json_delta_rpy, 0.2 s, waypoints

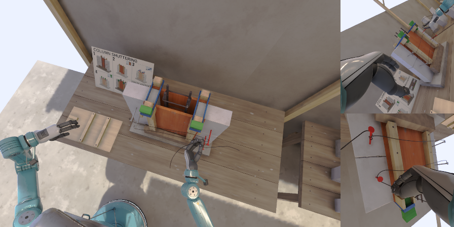R 681 -368 360, 85 -33 41, 51 73 -46, 0, tips 16 46 123, 23 52 126, 5 45 124. L 556 236 363, 50 -28 -82, -57 61 -56, 66, tips 15 -6 125, 21 -87 126, 4 -87 126. Base. Camera 459 -261 1203, 35 8 -93, 29 -96 2

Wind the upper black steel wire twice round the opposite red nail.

{"right": {"position": {"x": -5.3, "y": 7.0, "z": -7.6}, "rotation": {"roll": -16.4, "pitch": -0.7, "yaw": -0.4}, "thumb": {"thumb_x": 1.5, "thumb_y": 11.8, "thumb_z": -4.8}, "index": {"index_x": -2.3, "index_y": -10.1, "index_z": -4.6}, "middle": {"middle_x": -0.5, "middle_y": -0.9, "middle_z": -0.4}}, "left": {"position": {"x": -0.1, "y": 0.2, "z": 0.1}, "thumb": {"thumb_x": -0.3, "thumb_y": 0.7, "thumb_z": 0.0}, "index": {"index_x": 0.0, "index_y": -0.3, "index_z": -0.1}, "middle": {"middle_x": 0.1, "middle_y": -0.1, "middle_z": 0.0}}, "base": {"forward": 0.0, "left": -0.1, "turn_left": 0.0}}
